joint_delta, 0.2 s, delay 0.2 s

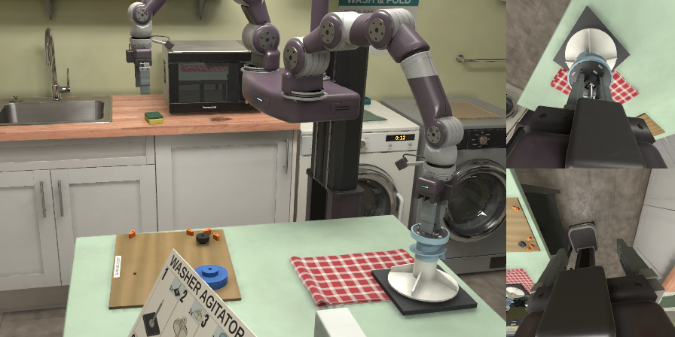R joints -3 19 22 94 0 45 3, 458 -166 356, 0 -1 -100, 0 -100 1, 94. L joints 106 59 11 75 0 35 8, -71 653 178, 0 0 -100, 91 41 0, 25. Torso joints 934. Base. Camera 734 1714 761, -31 -89 -34, -95 32 2

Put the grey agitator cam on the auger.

L500497502504500492500511
